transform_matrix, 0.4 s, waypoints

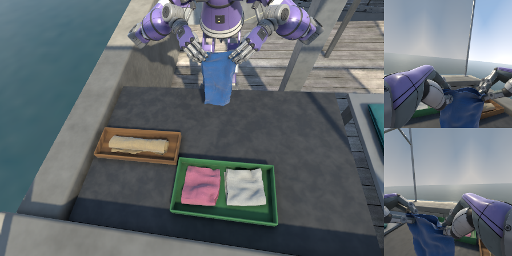R 531 -25 1123, 30 67 -68, 91 0 41, 0, tips 11 38 125, 21 48 125, 5 52 127, -12 47 122. L 530 84 1122, 28 -72 -63, -91 0 -40, 0, tips 17 -47 121, 22 -59 126, 4 -57 124, -13 -53 122. Base. Camera 1174 76 1647, -51 -16 -85, -14 98 -11
right matrix: -0.274 0.914 0.300 0.531 0.745 0.005 0.667 -0.025 0.608 0.406 -0.682 1.123; gripper: 0.000; thumb: 0.011 0.038 0.125; index: 0.021 0.048 0.125; middle: 0.005 0.052 0.127; ring: -0.012 0.047 0.122
left matrix: -0.288 -0.915 0.283 0.530 -0.694 -0.004 -0.720 0.084 0.660 -0.404 -0.633 1.122; gripper: 0.000; thumb: 0.017 -0.047 0.121; index: 0.022 -0.059 0.126; middle: 0.004 -0.057 0.124; ring: -0.013 -0.053 0.122
base: 0.000 0.000 0.000

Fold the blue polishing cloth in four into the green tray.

right matrix: -0.274 0.914 0.299 0.532 0.745 0.005 0.667 -0.024 0.608 0.405 -0.682 1.123; thumb: 0.019 0.069 0.110; index: 0.019 0.030 0.117; middle: 0.005 0.041 0.121
left matrix: -0.289 -0.915 0.282 0.532 -0.693 -0.004 -0.721 0.084 0.661 -0.404 -0.633 1.121; thumb: 0.018 -0.064 0.113; index: 0.020 -0.042 0.119; middle: 0.004 -0.051 0.122
base: 0.109 0.055 -0.001
